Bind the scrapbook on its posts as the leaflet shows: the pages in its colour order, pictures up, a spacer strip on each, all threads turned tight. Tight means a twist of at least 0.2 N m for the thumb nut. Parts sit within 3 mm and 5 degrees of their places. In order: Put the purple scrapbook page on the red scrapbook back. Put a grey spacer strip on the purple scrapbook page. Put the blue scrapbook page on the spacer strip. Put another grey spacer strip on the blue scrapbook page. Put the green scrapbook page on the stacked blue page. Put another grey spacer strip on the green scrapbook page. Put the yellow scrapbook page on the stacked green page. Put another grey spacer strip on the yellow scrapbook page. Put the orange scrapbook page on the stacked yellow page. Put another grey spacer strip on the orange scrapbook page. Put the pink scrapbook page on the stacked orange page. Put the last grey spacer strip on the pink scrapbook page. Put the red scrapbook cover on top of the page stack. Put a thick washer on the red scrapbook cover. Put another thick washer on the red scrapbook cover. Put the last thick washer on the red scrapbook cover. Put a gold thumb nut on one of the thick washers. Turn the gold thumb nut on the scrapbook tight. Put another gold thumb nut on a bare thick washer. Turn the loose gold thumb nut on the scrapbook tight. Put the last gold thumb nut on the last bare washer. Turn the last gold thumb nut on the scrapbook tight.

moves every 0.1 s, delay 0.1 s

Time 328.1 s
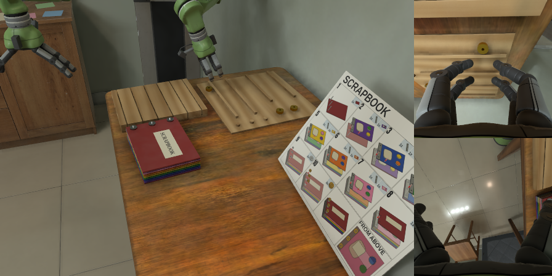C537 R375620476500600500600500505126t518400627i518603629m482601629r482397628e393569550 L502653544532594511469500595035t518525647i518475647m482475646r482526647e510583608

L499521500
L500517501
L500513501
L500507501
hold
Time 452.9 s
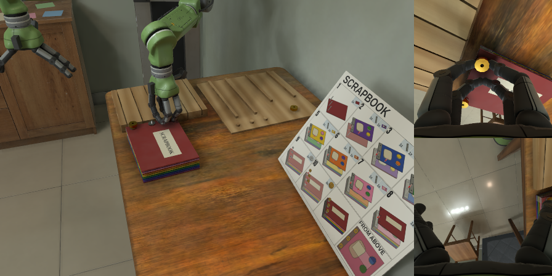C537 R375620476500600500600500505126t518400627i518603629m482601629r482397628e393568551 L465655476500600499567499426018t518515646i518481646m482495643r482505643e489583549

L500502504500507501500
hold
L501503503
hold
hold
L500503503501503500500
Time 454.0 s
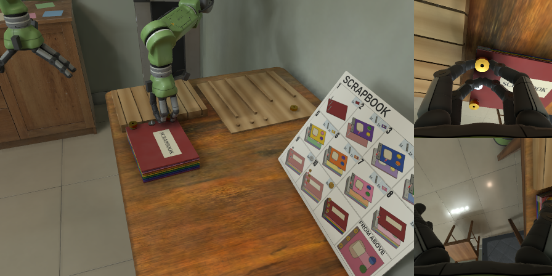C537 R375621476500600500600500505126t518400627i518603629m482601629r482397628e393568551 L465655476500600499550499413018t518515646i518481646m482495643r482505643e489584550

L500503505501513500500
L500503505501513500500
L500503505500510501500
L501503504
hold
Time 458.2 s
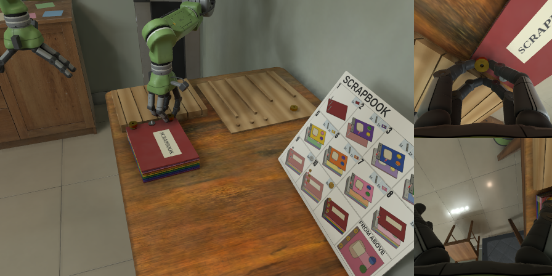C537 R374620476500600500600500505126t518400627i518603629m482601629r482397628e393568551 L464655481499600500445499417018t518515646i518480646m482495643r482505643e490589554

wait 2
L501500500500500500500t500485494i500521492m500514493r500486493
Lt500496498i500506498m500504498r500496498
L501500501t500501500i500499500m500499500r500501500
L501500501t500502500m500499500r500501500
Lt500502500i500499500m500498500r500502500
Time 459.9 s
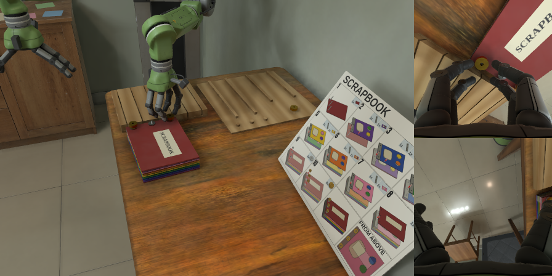C537 R375620476500600500600500505126t518400627i518603629m482601629r482397628e393568551 L464652481499600499444499417031t519522646i518476646m482478646r482522646e490588555

L500491501501500500500
hold
hold
hold
L505499497500479500500
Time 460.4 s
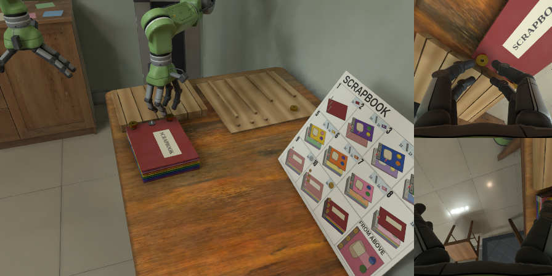C537 R375620476500600500600500505126t518400627i518603629m482601629r482397628e393568551 L464648481499600500444500417029t519522646i518477647m482478647r482522646e490586554

L509499494500457500500
L511499492500447499500
L511500491500447499500
L510499491500447500500
L509499492500447500500
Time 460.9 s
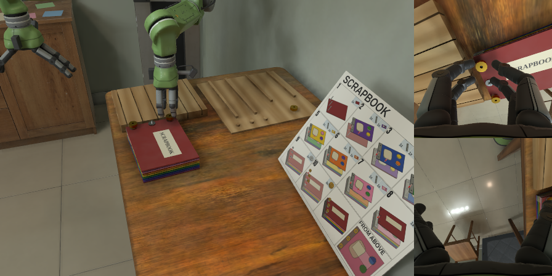C537 R375620476500600500600500505126t518400627i518603629m482601629r482397628e393568551 L468649478500600500509500400029t519522646i518477647m482478647r482522646e491583552

L507499496500447500500
L503499499500446500500
L501499501500447500500
L500499501500447500500
L500500502500447500500
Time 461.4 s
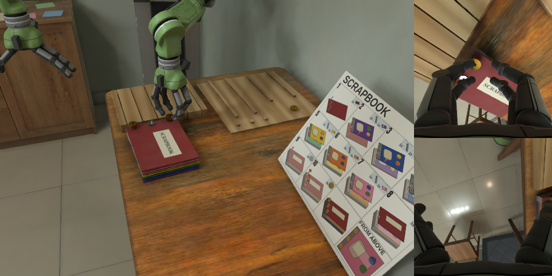C537 R375620476500600500600500505126t518400627i518603629m482601629r482397628e393568551 L471648475499600500587501452029t519522646i518477647m482478647r482522646e491579550

L500500501500447500500t500501500i500499500m500499500r500501500
L501500501500447500500
L501500501500450500500
L501506501500468500500
L500512501500488500500
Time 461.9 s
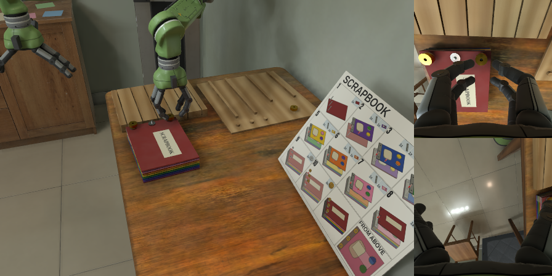C537 R375620476500600500600500505126t518400627i518603629m482601629r482397628e393568551 L471649475500600500590500543031t519523646i518477647m482477647r482523646e491576550

L500514501
L500511501
L501506501
hold
hold
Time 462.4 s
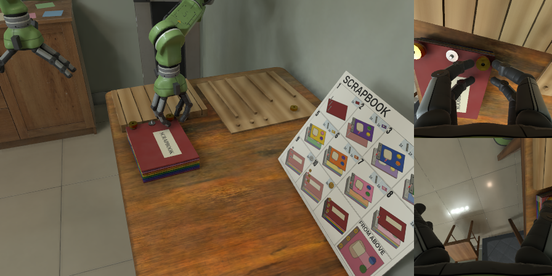C537 R375621476500600500600500505126t518400627i518603629m482601629r482397628e393568551 L471654475500600500585500553031t519523646i518477647m482477647r482523646e491577549

hold
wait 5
L500500502
Lt500497500i500503500m500503500r500498500
Lt500495500i500505500m500505500r500496500
Li500505500
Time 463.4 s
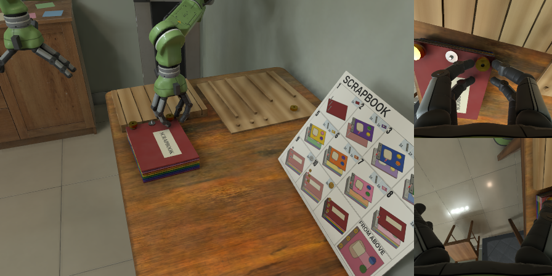C537 R375620476500600500600500505126t518400627i518603629m482601629r482397628e393568551 L471655475500600500585500552029t519522646i518478647m482478647r482522646e491578549

L501500501t500495500i500505500m500505500r500496500
Lt500495500i500501500m500505500r500496500
Lt500501500m500505500r500496500
Lt500501500m500505500r500496500
Lm500505500r500496500
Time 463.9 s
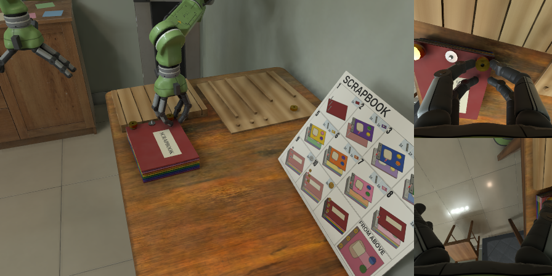C537 R375620476500600500600500505126t518400627i518603629m482601629r482397628e393568551 L471655475500600500585500552023t519519647i518480647m482485647r482517646e491578549

Lm500504500r500496500
Lr500496500
Lt500497499i500504499m500503499r500498499
Lt500492497i500512496m500509496r500492496
Lt500487495i500518493m500515492r500486493
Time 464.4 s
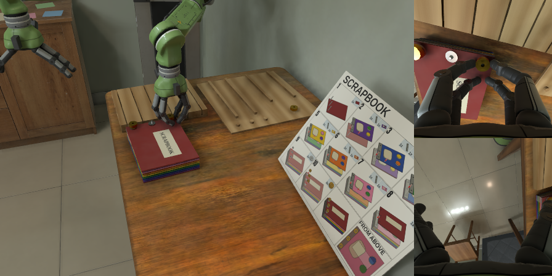C537 R375620476500600500600500505126t518400627i518603629m482601629r482397628e393568551 L471655475500600500585500552021t519518646i518481647m482491646r482511645e491578549

Lt500487495i500520492m500515492r500486493
Lm500512494r500489495
Lm500511495
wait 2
Lt500484493i500525489m500516491r500484492
L500501501t500483492i500526488m500518490r500482491
L500502501t500482492i500527488
L501503501i500526488
L501504501
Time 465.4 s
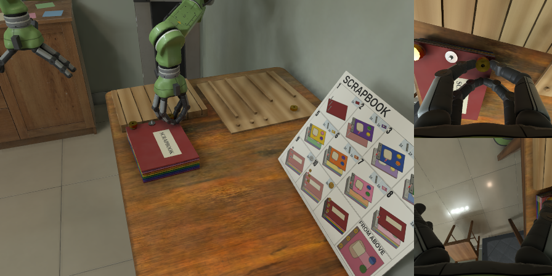C537 R375620476500600500600500505126t518400627i518603629m482601629r482397628e393568551 L471655475500600500585500552019t518517646i518482646m482496643r482506643e491578549

hold
L500503501500504500500
L499503501500512500500
L498503500500518500500
L498503500500520500500
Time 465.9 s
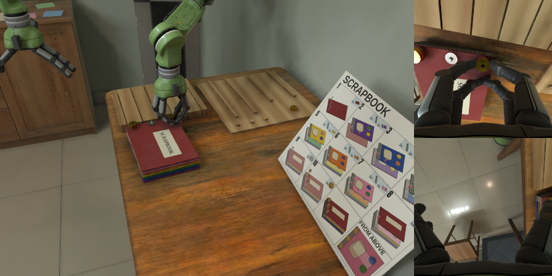C537 R375620476500600500600500505126t518400627i518603629m482601629r482397628e393568551 L470655475500600500591500542018t519516646i518482646m482496643r482506643e491578548

L498503501500520500500
L497503502500521500500
L498502502500517500500
hold
hold
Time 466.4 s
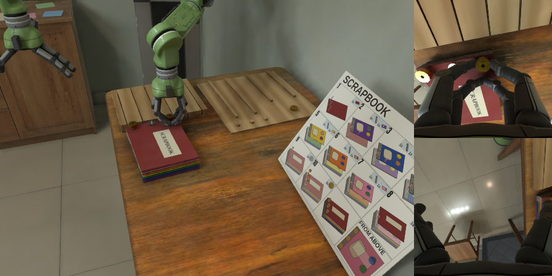C537 R375620476500600500600500505126t518400627i518603629m482601629r482397628e393568551 L469655475500600500599500512018t519516646i518483646m482496643r482506643e490579548

hold
L500503502500503500500t499481492i500528488m500520489r500480490
L499502502500507500500i500528487m500521488r500480489
L499502502500510500500t499480491
L499502502499511500500i501528487
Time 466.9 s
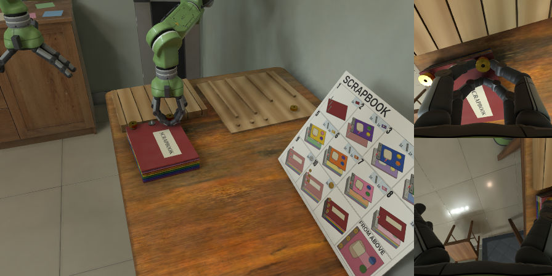C537 R375620476500600500600500505126t518400627i518603629m482601629r482397628e393568551 L468655475500600500600500506018t519517646i518483646m482496644r482506643e490579548

L499502502499509500500
L500503502
hold
hold
L500503502500503500500
L500503502500508500500
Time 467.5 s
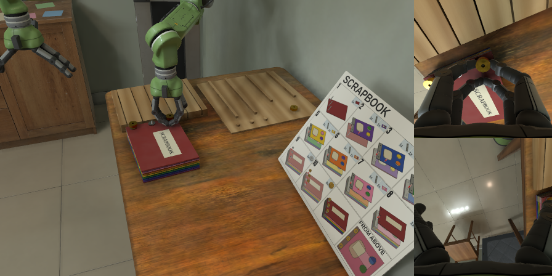C537 R375620476500600500600500505126t518400627i518603629m482601629r482397628e393568551 L468655475500600500600500497018t519517646i518483646m482496644r482506643e490580548

L499503502500511500500
L499503502500513500500i501528487
L499503503500513500500i501528487
L499503503500513500500i501528487
L499503503500513500500i502528487
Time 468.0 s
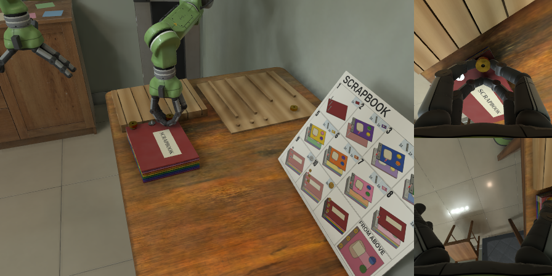C537 R375620476500600500600500505126t518400627i518603629m482601629r482397628e393568551 L467655475500600500598500479018t520517646i518483646m482496644r482506643e490580548

L499503503500513500500i502528487
L499503503500510500500i502528487
Li502528487
Li502528487
Li502528487
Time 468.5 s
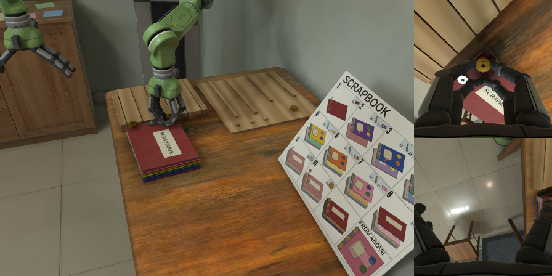C537 R375620476500600500600500505126t518400627i518603629m482601629r482397628e393568551 L467656475500600500593500463018t520517646i518483646m482496644r482506643e489581548

Li502528487
Li502528487
Li502528487
L500503502500504500500i502528487
L500503503500508500500i503528487
L499503503500511500500i503528487
L499503503500513501500i503528487
L499503503500511501500i503528487
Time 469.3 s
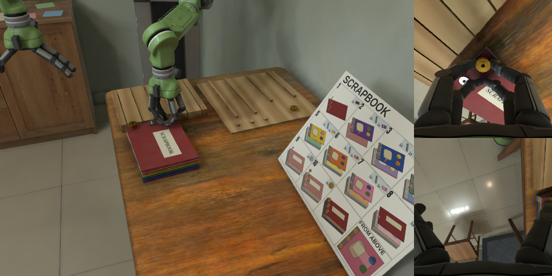C537 R375620476500600500600500505126t518400627i518603629m482601629r482397628e393568551 L466656475500600500589500455018t520517646i518483646m482496644r482506643e489581548

L500504503500508500500i503528487
L501499501500497500500i503528487
Lt498480491i503528487
Li503528487
Li503528487
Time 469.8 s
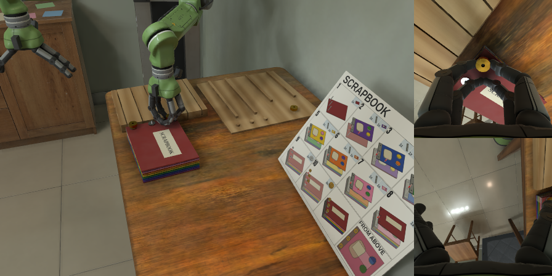C537 R375621476500600500600500505126t518400627i518603629m482601629r482397628e393568551 L466655475500600500587500451018t519516646i518483646m482496644r482506643e489581548

L500500501i503528487
L500501501500503500500i503528487
L499501501500508500500i503528487
L499502502500511500500i503528487
L499502502500512500500i503528487
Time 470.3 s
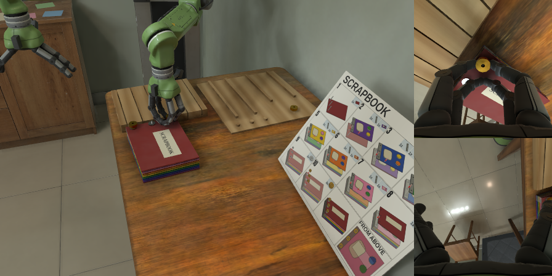C537 R375620476500600500600500505126t518400627i518603629m482601629r482397628e393568551 L466655475500600500584500445018t519517646i518483646m482496644r482506643e489581548

L499502502500511500500i503528487
L500502502500509500500i503528487
L500502502500506500500i503528487
L500502502500505501500i503528487
L500502501500505501500i503528487
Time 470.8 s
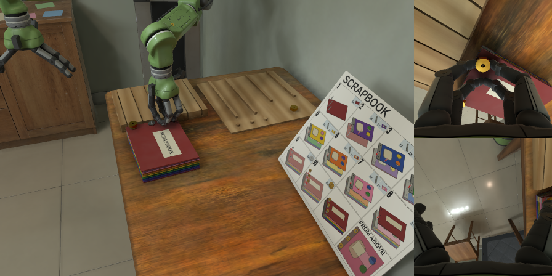C537 R375620476500600500600500505126t518400627i518603629m482601629r482397628e393568551 L465656476500600500575500434018t519517646i518483646m482496644r482506643e489582548

L500502502500505500500i503528487
L500502502499505500500i503528487
L500502502499505500500i503528487
L501499501500499500500i503528487
L501500500501497500500i503528487
